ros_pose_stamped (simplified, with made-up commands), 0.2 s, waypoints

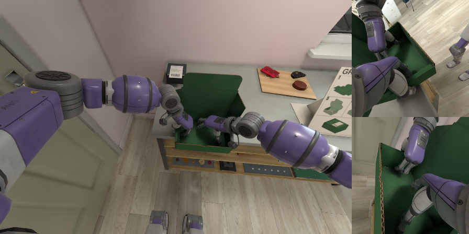R 427 -119 814, 3 3 -100, 62 78 4, 96, tips 15 -15 120, 24 105 124, 6 107 125, -10 41 66. L 417 23 824, 0 31 -95, -1 95 31, 15, tips 15 -33 123, 23 -63 124, 6 -63 123, -10 -42 58. Base. Head 5 55. Camera 116 7 1382, 57 5 -82, 9 -100 0
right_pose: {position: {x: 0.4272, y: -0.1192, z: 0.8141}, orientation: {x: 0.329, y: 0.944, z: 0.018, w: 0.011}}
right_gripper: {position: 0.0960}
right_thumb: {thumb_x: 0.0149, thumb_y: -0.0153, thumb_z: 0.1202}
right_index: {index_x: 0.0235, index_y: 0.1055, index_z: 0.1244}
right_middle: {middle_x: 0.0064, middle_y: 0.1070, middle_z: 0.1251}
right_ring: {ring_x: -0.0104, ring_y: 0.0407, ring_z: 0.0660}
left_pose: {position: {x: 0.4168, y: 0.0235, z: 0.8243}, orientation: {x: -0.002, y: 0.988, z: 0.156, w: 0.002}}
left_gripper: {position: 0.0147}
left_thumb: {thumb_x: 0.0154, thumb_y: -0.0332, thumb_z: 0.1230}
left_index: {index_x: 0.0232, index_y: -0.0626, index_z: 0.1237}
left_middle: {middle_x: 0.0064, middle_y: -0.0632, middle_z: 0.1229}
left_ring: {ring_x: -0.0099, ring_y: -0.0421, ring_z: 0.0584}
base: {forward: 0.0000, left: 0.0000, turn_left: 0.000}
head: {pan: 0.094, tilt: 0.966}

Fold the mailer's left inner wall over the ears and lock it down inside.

right_pose: {position: {x: 0.4241, y: -0.1204, z: 0.8051}, orientation: {x: 0.322, y: 0.947, z: 0.001, w: 0.002}}
right_thumb: {thumb_x: 0.0149, thumb_y: -0.0158, thumb_z: 0.1203}
right_index: {index_x: 0.0235, index_y: 0.1057, index_z: 0.1243}
right_middle: {middle_x: 0.0073, middle_y: 0.1038, middle_z: 0.1275}
right_ring: {ring_x: -0.0104, ring_y: 0.0407, ring_z: 0.0661}
left_pose: {position: {x: 0.4165, y: 0.0250, z: 0.8212}, orientation: {x: -0.002, y: 0.989, z: 0.149, w: -0.003}}
left_gripper: {position: 0.0000}
left_thumb: {thumb_x: 0.0174, thumb_y: -0.0582, thumb_z: 0.1130}
left_index: {index_x: 0.0221, index_y: -0.0534, index_z: 0.1206}
left_middle: {middle_x: 0.0053, middle_y: -0.0550, middle_z: 0.1198}
left_ring: {ring_x: -0.0098, ring_y: -0.0412, ring_z: 0.0599}
base: {forward: 0.0000, left: 0.0006, turn_left: 0.000}
head: {pan: 0.091, tilt: 0.965}
